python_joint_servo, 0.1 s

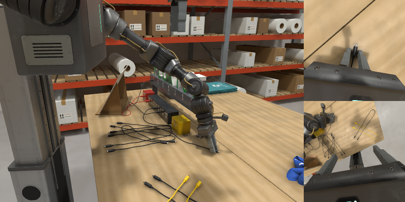R joints 152 7 -126 123 -34 39 -154, 380 -77 534, 0 0 -100, 0 -100 0, 110. L joints 55 15 -92 59 -39 -22 84, 590 106 15, 28 -21 -94, -60 -80 0, 23. Torso joints 919. Base. Camera 270 -728 530, 5 95 -32, 100 -5 -1
right.servo_j([2.659, 0.117, -2.202, 2.147, -0.598, 0.687, -2.687])
right.gripper.move(0.110)
left.servo_j([0.960, 0.265, -1.606, 1.036, -0.689, -0.381, 1.463])
left.gripper.move(0.023)
torso.move(0.919)
base.move(0.000, 0.000, 0.000)

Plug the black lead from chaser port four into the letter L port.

left.servo_j([0.959, 0.267, -1.603, 1.039, -0.689, -0.386, 1.469])
left.gripper.move(0.000)
